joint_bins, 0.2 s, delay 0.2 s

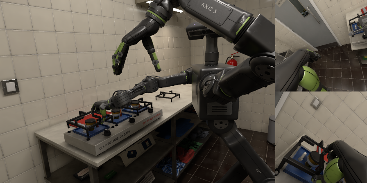R joints 84 -14 -90 58 19 -99 96, 622 77 1016, 41 -22 -88, 78 -42 47, 39, tips 14 9 124, 15 80 126, 6 45 62, -10 43 56, -22 42 51. L joints 27 115 16 100 115 -90 16, 327 429 1300, 0 0 -100, -100 0 0, 96, tips 15 12 123, 21 -106 124, 4 -106 125, -13 -107 122, -28 -104 102. Torso joints 428. Base. Camera 244 959 1350, 16 -96 -21, -99 -15 -6

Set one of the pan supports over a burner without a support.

127 127 128 126 128 127 129 63 128 129 128 128 128 128 128 128 128 128 128 128 128 128 128 128 128 128 128 128 128 128 255 128 128 128 128 128 128 128 128 128 128 128 128 128 128 128 128 128 128 128
